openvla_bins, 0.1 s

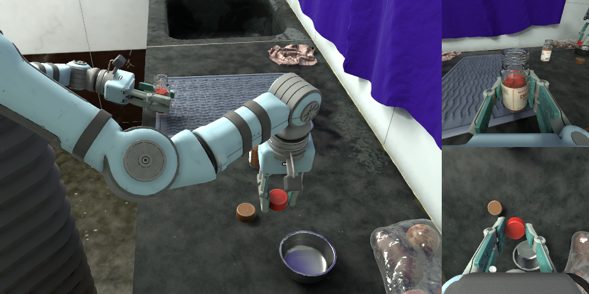R 105 91 788, 0 69 72, 100 -3 3, 37. L -143 -125 1106, 97 26 2, -15 61 -78, 40. Camera 647, 0 -79 -62

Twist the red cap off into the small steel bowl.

136 139 114 128 149 145 59 128 128 128 128 128 128 66
